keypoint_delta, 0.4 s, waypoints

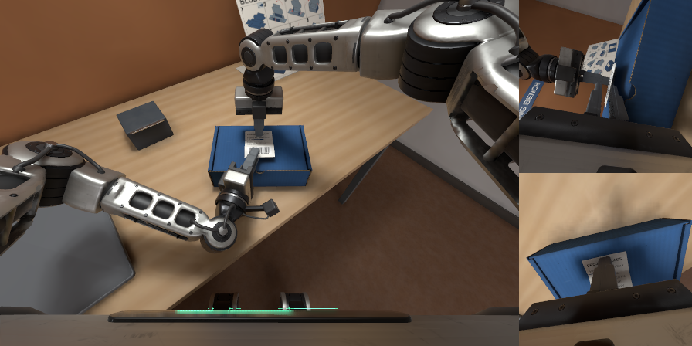R -2 388 417, 0 100 0, 100 0 2, 0. L -12 378 319, 32 0 95, 0 100 0, 13. Base. Head 0 55. Camera 478, 0 82 58, 100 0 0

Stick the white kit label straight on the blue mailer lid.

R500505501501500498501500498 L489500460502495500502505500 B500500500 E500500
